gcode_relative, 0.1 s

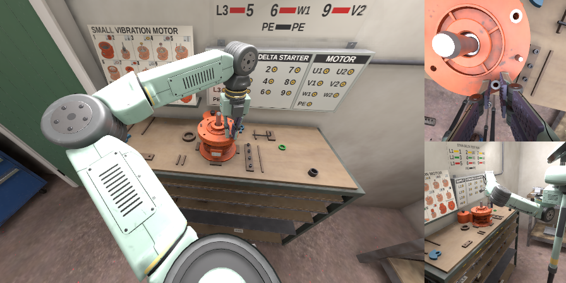R 650 6 156, 0 0 -100, 29 -96 0, 14. Base. Head 9 43. Camera 238 13 494, 72 11 -68, 15 -99 0

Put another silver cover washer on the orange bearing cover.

G91 G1 X0.0 Y0.0 Z0.0 A0.0 B0.0 C0.0 S11.8
